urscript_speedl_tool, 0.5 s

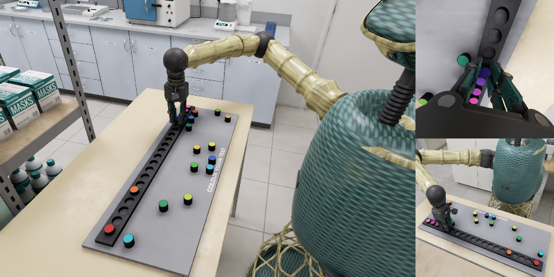R -98 563 885, 0 100 1, -97 0 24, 22. Camera 1486, 3 60 80, 100 -4 0

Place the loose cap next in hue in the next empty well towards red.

speedl(in_tool([0.001, -0.001, 0.030, 0.00, 0.00, 0.00]), a=5)
rq_move(255)
